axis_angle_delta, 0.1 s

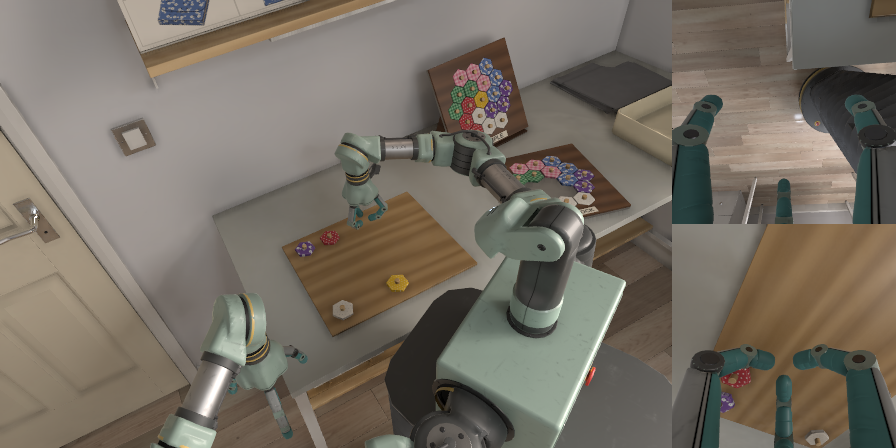R 558 -277 862, -1 0 -100, -91 41 1, 23, tips 0 -20 132, 17 10 132, -17 10 133. L 375 253 959, 0 0 -100, 0 -100 0, 142, tips 0 82 147, 71 -41 147, -71 -41 147. Base. Camera -57 435 1781, 51 -50 -70, -78 -61 -14

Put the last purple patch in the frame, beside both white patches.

right position: 5.0 6.1 0.1; rotation: -0.03 -0.17 0.99 2.5; gripper: 2.3; thumb: 0.0 -0.1 0.0; index: 0.0 0.0 0.0; middle: 0.0 0.0 0.0
base: 0.0 0.0 0.0
